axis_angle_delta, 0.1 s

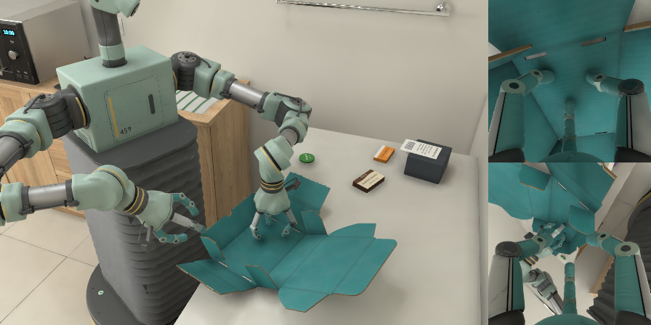R 473 -85 144, 22 67 -71, -94 -4 -33, 56, tips 0 -36 146, 31 18 147, -31 18 147. L 514 138 17, 0 0 -100, 89 46 0, 56, tips 0 36 146, 31 -17 146, -31 -19 146. Base. Camera 1152 -484 848, -64 53 -56, 65 76 -3

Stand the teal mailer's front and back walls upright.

right position: 2.1 0.9 1.5; rotation: -0.34 0.70 -0.63 13.1; gripper: 5.7; thumb: 0.0 0.0 0.0; index: 0.0 0.0 0.0; middle: 0.0 -0.1 0.0
left position: -0.2 0.0 -1.6; rotation: 0.33 -0.64 -0.69 0.4; gripper: 6.6; index: 0.3 -0.5 0.3; middle: -0.7 -0.8 0.2
base: 0.0 0.0 0.0
